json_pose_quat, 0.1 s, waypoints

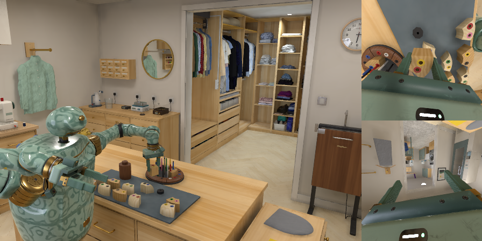R 401 -354 1296, 96 6 -29, -12 97 -21, 110. L 362 411 1018, 1 -1 -100, -79 -61 0, 48. Base. Camera 768 -1069 1671, -16 96 -23, 99 17 1
{"right": {"position": [0.401, -0.354, 1.296], "rotation": [0.595, -0.114, 0.795, -0.048], "gripper": 0.110}, "left": {"position": [0.362, 0.411, 1.018], "rotation": [0.003, 0.898, -0.440, 0.008], "gripper": 0.048}, "base": [0.000, 0.000, 0.000]}

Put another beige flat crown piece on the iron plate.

{"right": {"position": [0.400, -0.354, 1.296], "rotation": [0.594, -0.113, 0.795, -0.048]}, "left": {"position": [0.350, 0.473, 1.031], "rotation": [0.003, 0.852, -0.524, 0.001], "gripper": 0.037}, "base": [0.000, 0.000, -0.001]}
